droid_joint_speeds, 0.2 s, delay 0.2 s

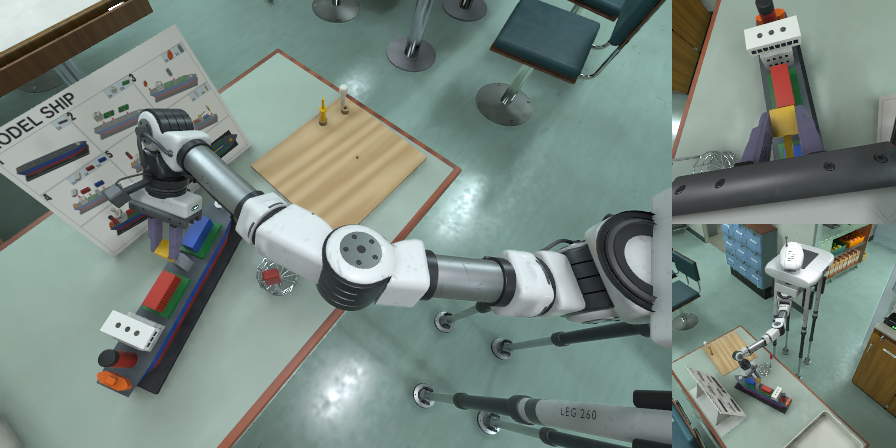R joints -27 100 101 49 112 102 -109, 916 179 1029, -2 63 -78, 100 3 0, 27. Torso joints 672. Base. Camera 556 268 1625, 13 -40 -91, -92 -38 3

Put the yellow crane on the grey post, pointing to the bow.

[0.00, -0.01, 0.01, 0.00, 0.01, -0.01, -0.01, 0.85, 0.000, 0.000, 0.000, 0.00]
